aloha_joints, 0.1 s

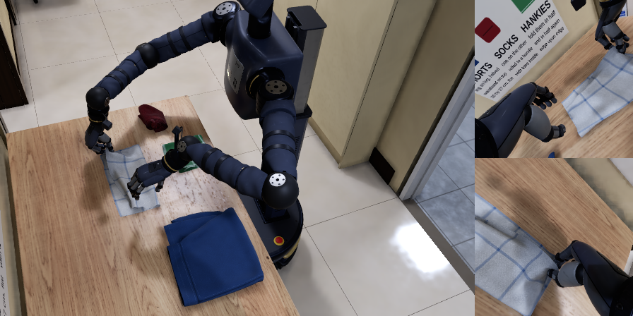R joints 64 10 -66 71 56 -89 44, 565 -1 834, -47 -3 -88, 87 17 -47, 0, tips 17 44 123, 23 52 126, 8 50 127, -13 47 122, -27 48 109. L joints 87 75 -102 133 36 -58 71, 476 258 906, 14 -1 -99, -99 9 -14, 49, tips 15 -15 124, 21 -79 125, 4 -79 125, -12 -79 122, -28 -81 109. Torso joints 654. Base. Camera 552 1165 2046, -25 -62 -74, -95 31 6
[1.517, 1.303, -1.787, 2.325, 0.622, -1.004, 1.240, 0.51, 0.015, -0.015, 0.124, 0.021, -0.079, 0.125, 0.004, -0.079, 0.125, -0.012, -0.079, 0.122, -0.028, -0.081, 0.109, 1.124, 0.175, -1.151, 1.235, 0.973, -1.561, 0.763, 0.00, 0.017, 0.044, 0.123, 0.023, 0.052, 0.126, 0.008, 0.050, 0.127, -0.013, 0.047, 0.122, -0.027, 0.048, 0.109, 0.654, 0.000, 0.000, 0.000]

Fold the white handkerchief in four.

[1.522, 1.329, -1.779, 2.316, 0.658, -0.966, 1.229, 0.48, 0.015, -0.018, 0.124, 0.021, -0.078, 0.125, 0.004, -0.079, 0.125, -0.012, -0.076, 0.122, -0.028, -0.078, 0.109, 1.132, 0.181, -1.152, 1.267, 0.963, -1.575, 0.782, 0.00, 0.020, 0.073, 0.108, 0.019, 0.032, 0.117, 0.005, 0.038, 0.120, -0.013, 0.047, 0.122, -0.027, 0.048, 0.109, 0.654, 0.000, 0.000, 0.000]
